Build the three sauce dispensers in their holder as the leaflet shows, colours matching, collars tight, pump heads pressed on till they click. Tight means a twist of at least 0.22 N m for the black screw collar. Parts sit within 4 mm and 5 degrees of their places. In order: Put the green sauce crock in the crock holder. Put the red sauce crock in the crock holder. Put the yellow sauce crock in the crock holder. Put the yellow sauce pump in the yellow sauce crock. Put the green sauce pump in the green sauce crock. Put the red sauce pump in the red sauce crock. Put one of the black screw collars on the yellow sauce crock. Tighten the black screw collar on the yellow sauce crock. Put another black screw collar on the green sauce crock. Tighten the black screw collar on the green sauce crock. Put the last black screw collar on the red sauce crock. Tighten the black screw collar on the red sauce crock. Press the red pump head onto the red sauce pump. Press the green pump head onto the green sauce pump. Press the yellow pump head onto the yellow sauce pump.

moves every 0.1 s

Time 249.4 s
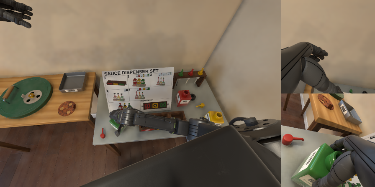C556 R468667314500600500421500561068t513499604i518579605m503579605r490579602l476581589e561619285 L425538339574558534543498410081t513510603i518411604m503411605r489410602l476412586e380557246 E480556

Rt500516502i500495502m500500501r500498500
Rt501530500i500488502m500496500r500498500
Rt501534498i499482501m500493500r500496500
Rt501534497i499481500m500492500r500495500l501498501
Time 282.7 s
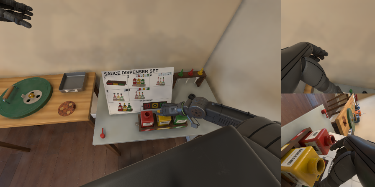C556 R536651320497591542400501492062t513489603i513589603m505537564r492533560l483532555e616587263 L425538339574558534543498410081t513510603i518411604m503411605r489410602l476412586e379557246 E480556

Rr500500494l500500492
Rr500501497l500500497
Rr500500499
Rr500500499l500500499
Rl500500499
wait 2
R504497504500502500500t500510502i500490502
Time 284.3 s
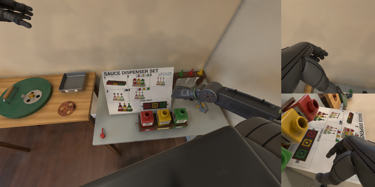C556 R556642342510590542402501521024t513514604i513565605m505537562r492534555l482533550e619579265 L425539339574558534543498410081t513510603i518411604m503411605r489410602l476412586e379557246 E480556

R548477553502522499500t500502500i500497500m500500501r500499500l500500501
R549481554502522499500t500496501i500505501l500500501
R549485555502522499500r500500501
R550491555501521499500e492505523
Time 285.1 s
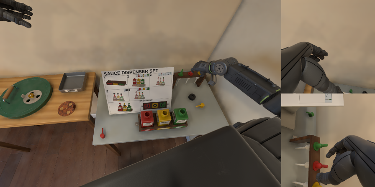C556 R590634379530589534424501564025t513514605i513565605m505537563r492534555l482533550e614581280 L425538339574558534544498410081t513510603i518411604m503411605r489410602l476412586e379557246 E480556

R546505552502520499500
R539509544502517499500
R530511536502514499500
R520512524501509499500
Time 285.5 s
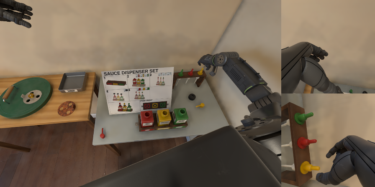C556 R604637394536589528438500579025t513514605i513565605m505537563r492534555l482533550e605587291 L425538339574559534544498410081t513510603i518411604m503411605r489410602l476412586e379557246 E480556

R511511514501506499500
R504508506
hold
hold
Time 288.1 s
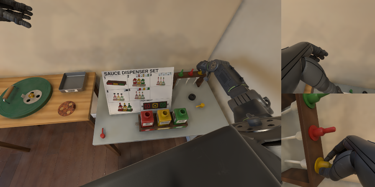C556 R607652398539588527443500582006t513526605i513551605m506537562r492534554l482533549e595593297 L425538339574558534543498410081t513510603i518411604m503411605r489410602l476412586e379557246 E480556

Rr500500498
Rt500507498i501494498m500500497r500500498l501500498
Rt500508498i500493498m500500497r500500498
Rt500506499r500500498l500500498
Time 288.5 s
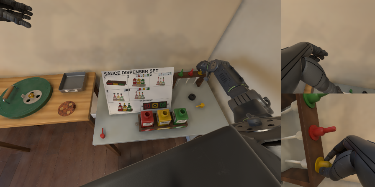C556 R607653398539588527443500582006t513527604i513552605m506537558r492534552l483533547e595593297 L425538339574558534543498410081t513510603i518411604m503411605r489410602l476412586e379557246 E480556

Rt500504499i501495499m500500497r500500498l500500498
Rr500501499l500501499
Rm500500499
R500495499m500500501
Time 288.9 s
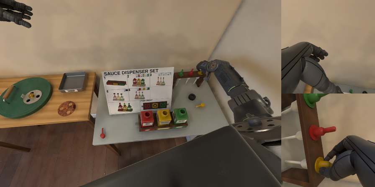C556 R607652398539588527443500582006t513526604i513552605m506537556r492534551l482534546e595593297 L425538339574558534543498410081t513510603i518411604m503411605r489410602l476412586e379557246 E480556

R500488499
R500474499
R500458499
R501442498
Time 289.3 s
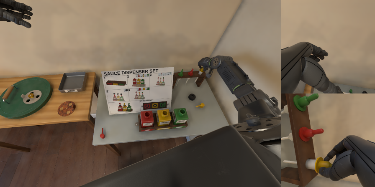C556 R607644398539588527443500582006t513526604i513552605m506537557r492534551l482534546e598590296 L425538339574558534543498410081t513510603i518411604m503411605r489410602l476412586e379557245 E480556

R500430498
R498427493500497500500t501506499i501494499
R495431486500494501500t501507498i501493498m500500499
R490445472500488501500t501508498i501492497r499501499l500500499
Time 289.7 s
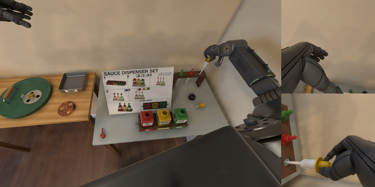C556 R606621396538588529440500580006t513526604i514552606m506537557r492534551l482534546e607581292 L425538339574558534543498410081t513510603i518411604m503411605r489410602l476412586e379557246 E480556

R484461457500482501500t501509498i501491497m500500498r499501498e535466465
R475477443499475500500i501491497m500500498l500500498e530481455
R469488432499470500500t501510497m500500498r500501498e519505449
R468495425499467500500m500500498r500501498l500501498e510522444
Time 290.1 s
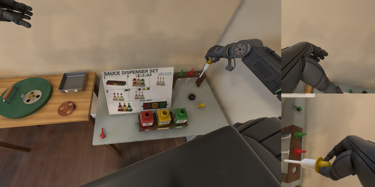C556 R597613378529588538420500560005t513527604i514552605m506537554r491536548l482534544e617575279 L425538339574558534543498410081t513510603i518411604m503411605r489410602l476412586e379557246 E480556

R470498422499466501500e503529443
R468499424499466500500
R464500428499466500500
R456500434499465500500
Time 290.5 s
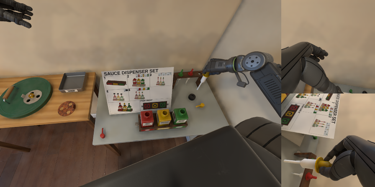C556 R586613354513588546403501525005t513527604i514552605m506537553r491536547l482535543e618584260 L425538339574558534543498410081t513510603i518411604m503411605r489410602l476412586e379557246 E480556

R448501441499465501500
R440500448499465501500
R435500454499465501500e502497502
R432501458499465501500e503492513
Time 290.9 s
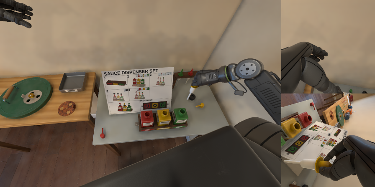C556 R565613338494588547401501486005t513527604i514552605m506537553r491536547l482535543e617586255 L425538340574558534543498410081t513510603i518411604m503411605r489410602l476412586e379557246 E480556

R431502459499465501500e504490522
R435503461499468501500e503489527
R442504465499471501500
R455506472499477501500
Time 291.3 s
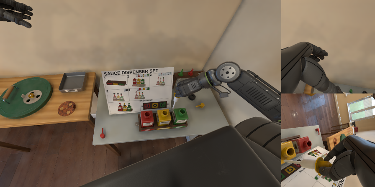C556 R544614325478588541412501452005t513527604i514552605m506537553r491536547l482535543e618583262 L425538339574558534543498410081t513510603i518411604m503411605r489410602l476412586e379557246 E480556

R469507481499484501500
R482506488500491501500
hold
R497501496500498501500
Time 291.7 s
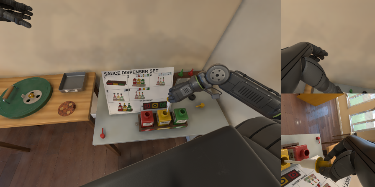C556 R537616322474588539418500443005t513527604i514552605m506537553r491536547l482535543e618581268 L425538339574558534543498410081t513510603i518411604m503411605r489410602l476412586e379557246 E480556

hold
hold
hold
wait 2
R500501498501500501500
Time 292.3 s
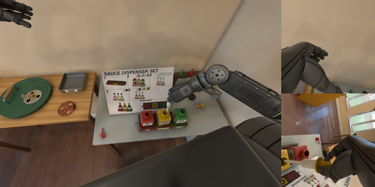C556 R537617322473588538418500442005t513527604i514552605m506537553r491536547l482535543e618581268 L425538339574558534543498410081t513510603i518411604m503411605r489410602l476412586e379557246 E480556

R500504498502500501500
R500510497504500502500
R499516496504500502500
R499525496504500502500
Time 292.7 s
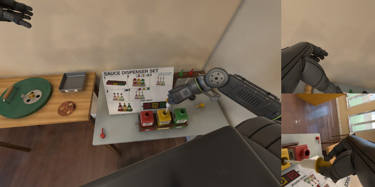C556 R537619321471587541418500442005t513527604i514552605m506537553r491536547l482535543e618583265 L425538339574558534543498410081t513510603i518411604m503411605r489410602l476412586e379557246 E480556

R499532497
R500537498
R501538499501500500500t502510497i500492498m500501499
R501536499
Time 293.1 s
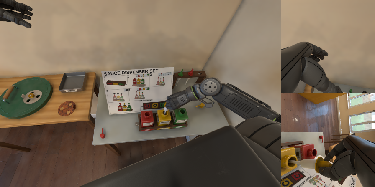C556 R537631321470585543418500442005t513527604i513552605m506537553r491536547l482535543e616588262 L425538339574558534543498410081t513510603i518411604m503411605r489410602l476412586e379557246 E480556

R500533498
R500530498
R500529498t501509498i502490497
R500528499
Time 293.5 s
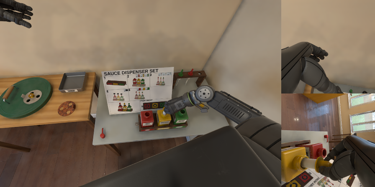C556 R537642321470585543418501442005t514528604i513553606m506538552r491536547l482535543e613592261 L425538339574558534543498410081t513510603i518411604m503411605r489410602l476412586e379557246 E480556

R500527499
R500522499
R500516498
R500509499t500508498i501492498
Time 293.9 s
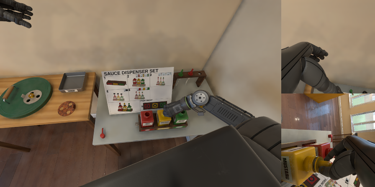C556 R537650321470585543418501442005t514527605i513552606m506538552r491536547l482535543e611595260 L425538339574558534543498410081t513510603i518411604m503411605r489410602l476412586e379557246 E480556

Rm500499501
hold
R500500499i501491497
Rt501510497
hold
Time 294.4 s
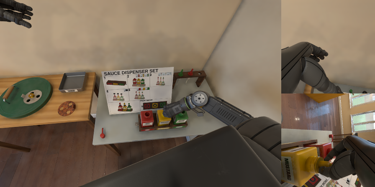C556 R537651321470585543418501442005t514527605i513552605m506537553r491536547l482535543e610596260 L425538339574558534543498410081t513510603i518411604m503411605r489410602l476412586e379557246 E480556

Rt500505499i500496499
R500500499500501500500t500499500i500500501
Ri500501500
Rt500498500i500501500
R500499499t500498500i500502499
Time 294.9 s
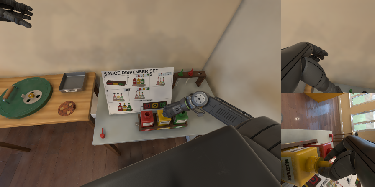C556 R537651321471585543418501443008t513525605i513554606m506537553r491536547l482535543e610596260 L425538339574558534543498410081t513510603i518411604m503411605r489410602l476412586e379557246 E480556

Rt500497500i500503500
R500495499t500492500i500508500m500500502r500500501l500500501
R500490499t500490500i500510500m500499506r500497503l500498505
R501480501m500499506r500498505l500499504
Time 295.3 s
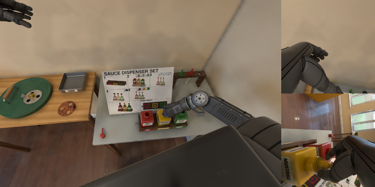C556 R537650321471585543418501443018t513518605i513561606m506537555r492535548l482534544e611595260 L425538339574558534543498410081t513510603i518411604m503411605r489410602l476412586e379557246 E480556

R503470504500501500500m499499506r500499503l500499502
R506462511500503500500m499500504r500500502l501499502
R511457521499507500500r500500502l501499503
R516459534499511500500l501499502
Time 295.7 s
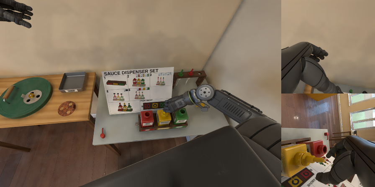C556 R538639324472585544416501446024t513514605i513565605m505536562r492534552l482533548e614590263 L425538339574558534543498410081t513510603i518411604m503411605r489410602l476412586e379557246 E480556

R522464546499515500500r500500502l500500502
R526471556499517500500r500500502
R528474561499519501500
R530479563499520500500
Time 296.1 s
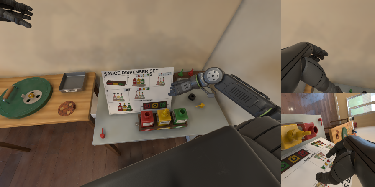C556 R547628342480586546408500462024t513514605i513565605m505536562r492534555l482533550e615587270 L425538339574558534543498410081t513510603i518411604m503411605r489410602l476412586e379557246 E480556

R531484564499520500500
R531491564499520500500
R531497565500521500500
R531503566500521499500
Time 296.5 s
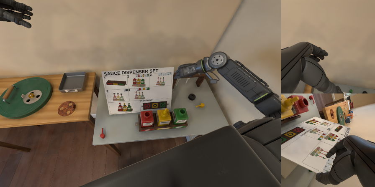C556 R557624363491587548401499484024t513514605i513565605m505536562r492534555l482533550e611586280 L425538339574558534544498410081t513510603i518411604m503411605r489410602l476412586e379557246 E480556

R531508566500521499500
R529513563499520499500
R526520557500518499500
R521525547500515499500
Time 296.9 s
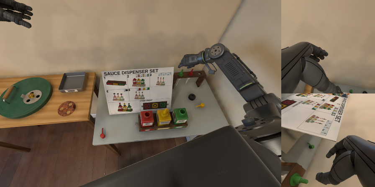C556 R568628385502588547400499506024t513514605i513565605m505536562r492534555l482533550e602589292 L425538339574559534544498410081t513510603i518411604m503411605r489410602l476412586e379557246 E480556

R516529535500511499500
R510529522500508499500
R505526511
R502519503
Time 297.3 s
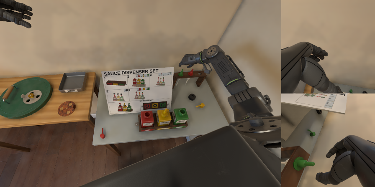C556 R573638395507589546401499517024t513514605i513565605m505536562r492534555l482533550e594591299 L425538339574558534544498410081t513510603i518411604m503411605r489410602l476412586e379557245 E480556

R500511499
hold
hold
R499500499
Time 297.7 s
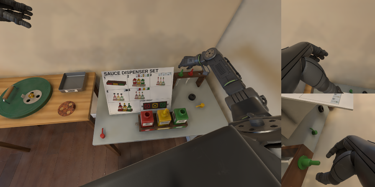C556 R573641395508588546402499518024t513514605i513565605m505536562r492534555l482533550e593592300 L425538339574558534543498410081t513510603i518411604m503411605r489410602l476412586e379557246 E480556

hold
Rt500503500i500497500
R500502498t500506500i500495500
R500506498
R499513498t499505500i499495500
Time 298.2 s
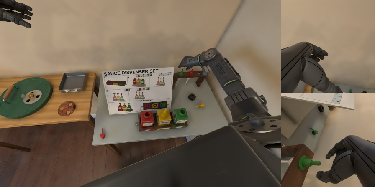C556 R573642395508588546402500518018t513518605i513561606m505536562r492534555l482533550e593593300 L425538339574558534543498410081t513510603i518411604m503411605r489410602l476412586e379557246 E480556

R499519498t499505500i499495500
R499523498501500499500t500505500i500494500
R499524498t500505500i500494500
R499520498t500505500i501494500
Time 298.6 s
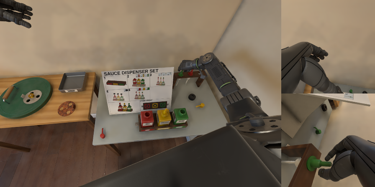C556 R573649395508588547402500518010t513524605i513555606m505536562r492534555l482533550e590595300 L425538339574558534543498410081t513510603i518411604m503411605r489410602l476412586e379557246 E480556

R499514498t500506500i501494500
Rt500504500i501494500
Rt500501499
R501506500t503508498i500494498
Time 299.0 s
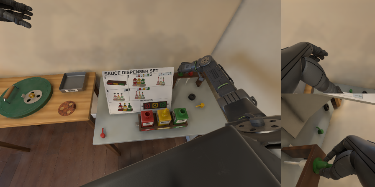C556 R572652395509588547402500518007t511524605i513552606m505536561r492534555l482533550e588596302 L425538339574558534543498410081t513510603i518411604m503411605r489410602l476412586e379557247 E480556

Rt503513496i501490496m500500499r500500498l501500498
Rm500500497
Rr500500498
Rm500500497r500500498l501500498
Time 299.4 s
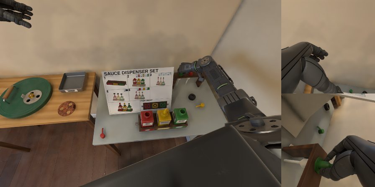C556 R572653395509588547402500518006t511525605i513551606m505536559r492534553l482533548e588596301 L425538339574558534543498410081t513510603i518411604m503411605r489410602l476412586e379557246 E480556

Rm500500497r500500498
hold
Rm500500497r500500498l500500498
hold
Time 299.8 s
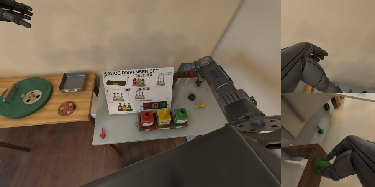C556 R572653395509588547402500518006t511526605i513551606m505537556r492534551l483533547e588596301 L425538339574558534543498410081t513510603i518411604m503411605r489410602l476412586e379557246 E480556

hold
R500493500m500501498r500500498l500501498
R500484500
R500469499
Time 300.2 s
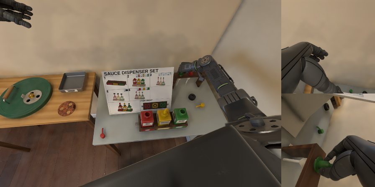C556 R572651395509588547402500518006t512526605i513551606m505538554r492534549l482533544e589596300 L425538339574558534543498410081t513510603i518411604m503411605r489410602l476412586e379557246 E480556

R500455498
R500440498r500501499l500501499
R500431497
R499428492500498500500
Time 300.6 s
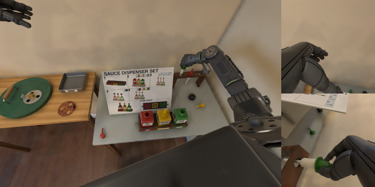C556 R572634395509588547402501518006t512526605i513551606m505538553r492534548l482534543e596591299 L425538339574558534543498410081t513510603i518411604m503411605r489410602l476412586e379557246 E480556

R498432485500497501500e525474495
R497442472499494501500r500501499
R496452458499491501500
R493464443499488501500
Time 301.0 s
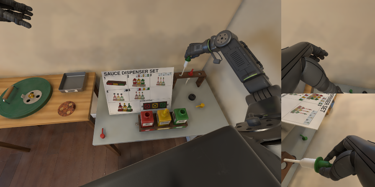C556 R571613387506588547401500513006t512526605i513551606m505538553r492535547l482535543e606582294 L425539339574558534543498410081t513510603i518411604m503411605r489410602l476412586e379557245 E480556

R492472432499485500500
R489482426499484500500e528491454
R489489424499483500500e519504452
R489498424499483501500e513511450
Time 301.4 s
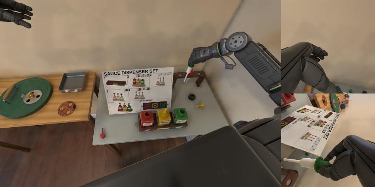C556 R568606365499588548400501496006t512526605i513551606m505538553r492535547l482535543e616579279 L425538339574558534543498410081t513510603i518411604m503411605r489410602l476412586e379557246 E480556

R491505424499484501500e512507448
R491513425498484500500e511501447
R492519427498484500500e507503447
R493521434498486500500e501506452
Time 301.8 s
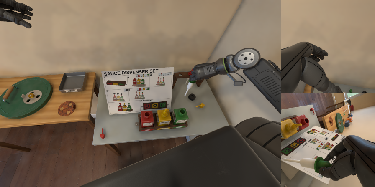C556 R564609340490588546403500478006t512526605i513551606m505538553r492535547l482535543e619581261 L425538339574558534543498410081t513510603i518411604m503411605r489410602l476412586e379557246 E480556

R494521445499488501500e497510458
R495518461499491500500
R497514474499494500500
R498509486
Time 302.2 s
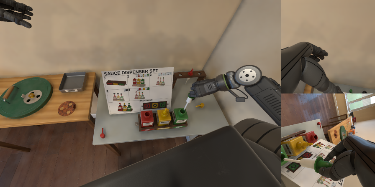C556 R562616326484588544406500467006t512526605i513551606m505538553r492535547l482535543e618584249 L425538340574558534543498410081t513510603i518411604m503411605r489410602l476412586e379557247 E480556

hold
hold
Rt501511497i502489496r499501500l500501500
hold
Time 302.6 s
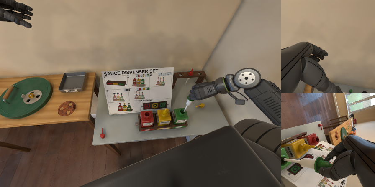C556 R562617324484588544406500466006t512526605i513551606m505538553r492535547l482535543e618584248 L425538339574558534543498410081t513510603i518411604m503411605r489410602l476412586e379557246 E480556

hold
hold
hold
R501500500
hold
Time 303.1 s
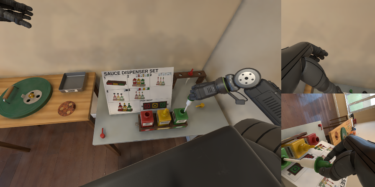C556 R562617324484589544406500466006t512526605i513551605m505538553r491536547l482536543e618584248 L425538339574558534543498410081t513510603i518411604m503411605r489410602l476412586e379557246 E480556

hold
hold
R500501497502500500500
R499503496504500500500
R499509495507500501500
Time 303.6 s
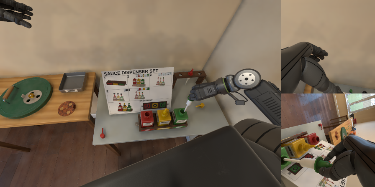C556 R562617324484588545406500466006t512526605i513551605m505538553r491536547l482536543e617585247 L425538339574558534543498410081t513510603i518411604m503411605r489410602l476412586e379557246 E480556

R498516494508500501500
R498525494507500501500
R499532495505500500500
R500536497
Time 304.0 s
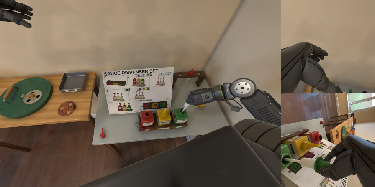C556 R561625323483584552406502466006t512526605i513551605m505538553r491536547l482536543e614589241 L425538339574558534543498410081t513510603i518411604m503411605r489410602l476412586e379557246 E480556

R500538498
R500536499
R500533498
R500530498
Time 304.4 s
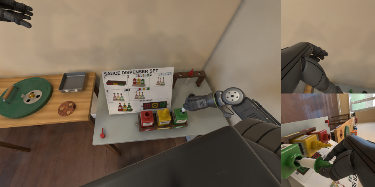C556 R561637323483583553406502466006t512526605i513551605m505538553r491536547l482536543e612592240 L425538340574558534543498410081t513510603i518411604m503411605r489410602l476412586e379557246 E480556

R500529498
R500528499
R500527499
R500522499
